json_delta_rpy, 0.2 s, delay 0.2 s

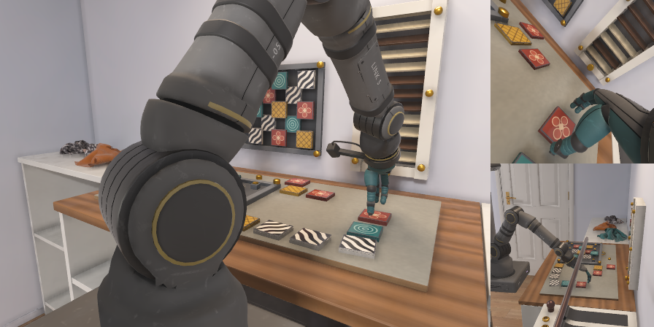R 557 -72 45, 1 0 -100, 100 2 1, 66, tips 13 0 104, 18 78 105, 3 78 105. Base. Camera -126 -198 270, 82 54 -21, 55 -84 -1

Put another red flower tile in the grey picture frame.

{"arm": {"position": {"x": -0.1, "y": 0.1, "z": -1.2}, "grip": 0.65, "thumb": {"thumb_x": 0.0, "thumb_y": 2.6, "thumb_z": 0.0}, "index": {"index_x": 0.0, "index_y": -2.8, "index_z": 0.0}, "middle": {"middle_x": -0.6, "middle_y": -2.3, "middle_z": 0.0}}}
